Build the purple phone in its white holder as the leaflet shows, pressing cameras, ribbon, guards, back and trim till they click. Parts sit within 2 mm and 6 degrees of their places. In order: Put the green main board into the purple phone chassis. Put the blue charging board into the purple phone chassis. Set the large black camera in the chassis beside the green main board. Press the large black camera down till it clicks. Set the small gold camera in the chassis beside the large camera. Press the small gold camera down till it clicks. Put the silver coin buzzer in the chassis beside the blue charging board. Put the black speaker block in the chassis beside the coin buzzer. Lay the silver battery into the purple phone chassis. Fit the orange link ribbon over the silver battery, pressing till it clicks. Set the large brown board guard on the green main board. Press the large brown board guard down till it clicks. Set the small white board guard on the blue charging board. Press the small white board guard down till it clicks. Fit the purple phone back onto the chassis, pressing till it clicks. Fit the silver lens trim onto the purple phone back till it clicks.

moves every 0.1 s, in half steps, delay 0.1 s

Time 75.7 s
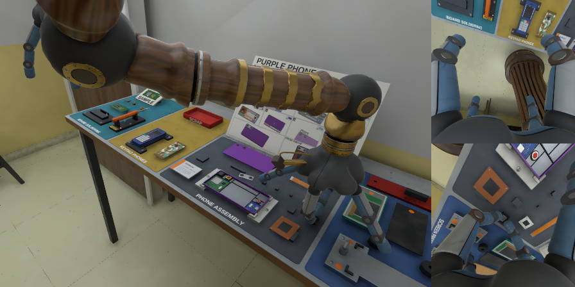C532 R556613354500600500570500572013t500484679i646500658m500516679r356500660e457520335 L407553420500600500594500535195t500610679i610500679m500390679r390500679e330520361

Rt500505500m500495500
R500500498r497500497
Rt500505500m500495500
Rt500505500m500494499
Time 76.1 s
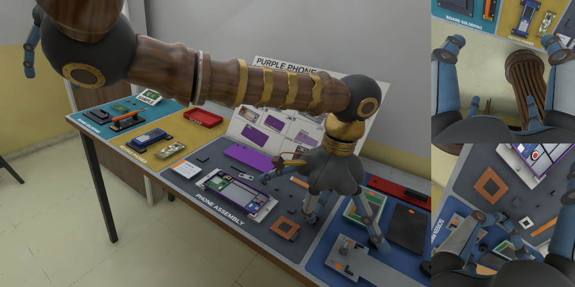C532 R556613354500600500570500572007t500487679i646500658m500514679r358500661e457520335 L407553420500600500594500535195t500610679i610500679m500390679r390500679e330520361

Rt500505500m500494499
Rt500501499m500497498
Rt500502498i497500503m500496497r498500498
Ri495500505r499500499
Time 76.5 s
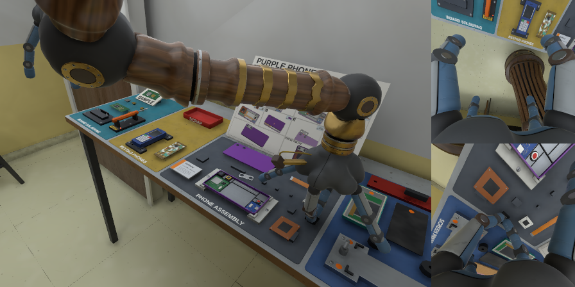C532 R556613354500600500570500572002t500490680i646500658m500511680r358500661e457520335 L407553420500600500594500535195t500610679i610500679m500390679r390500679e330520361

Ri494500505r500500499
Ri497500502r499500499
hold
hold
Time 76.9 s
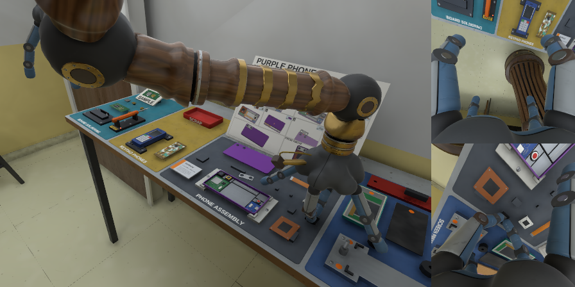C532 R556613354500600500570500572002t500489679i637500665m500511679r362500664e457520335 L407553420500600500594500535195t500610679i610500679m500390679r390500679e330520361

R500490498e499494508
R496478501i505500496r497500498e494490511
R478472512500498500500e477484508
R454472526500496500500
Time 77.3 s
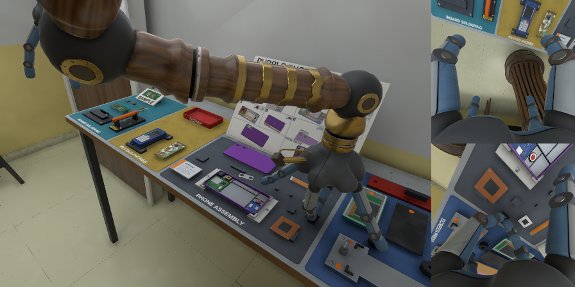C532 R556611355500600500570500572002t500489679i636500666m500511679r362500664e456519336 L407553420500600500594500535195t500610679i610500679m500390679r390500679e330520361

R428480541500494500500
R413492550500494500500
R415500549498494500500
R427506545498494500500
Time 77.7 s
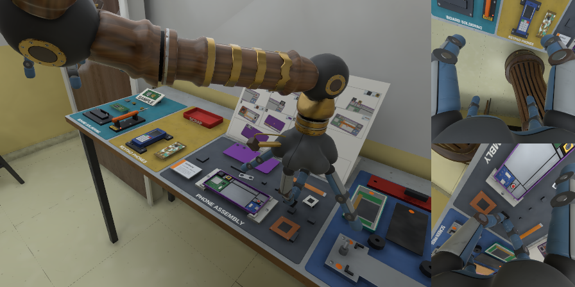C532 R541607363500600501567500574002t500489679i637500665m500511679r359500662e444512335 L407553420500600500594500535195t500610679i610500679m500390679r390500679e330520361

R452510529
R476512512
R490508504
hold
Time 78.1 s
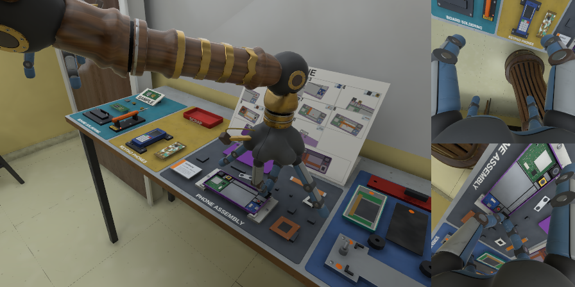C532 R530609370500600499565500576002t500489679i637500665m500511679r359500662e437509333 L407553420500600500594500535195t500610679i610500679m500390679r390500679e330520361

R502500498
hold
hold
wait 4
R500504498
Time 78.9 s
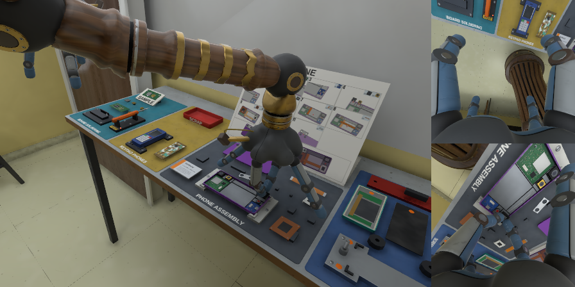C532 R529609370500600500565500576002t500489679i637500665m500511679r359500662e437509333 L407553420500600500594500535195t500610679i610500679m500390679r390500679e330520361

R500510498
R502510498
R504508497
R504504497
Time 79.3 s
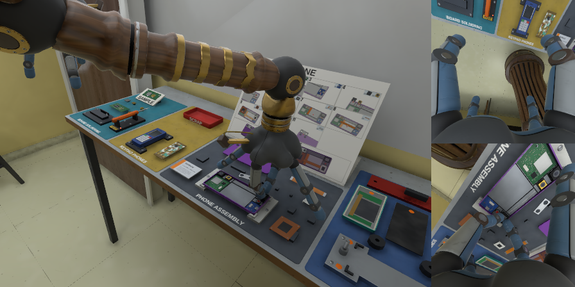C532 R529611370500600499565500576002t500489679i637500665m500511679r359500662e437509333 L407553420500600500594500535195t500610679i610500679m500390679r390500679e330520361

Ri504500496
Rt500501499i505500496m500498499r499500499
R502500498502500500500t500498499m500501499r497500497
Rt500497500m500503500r495500495
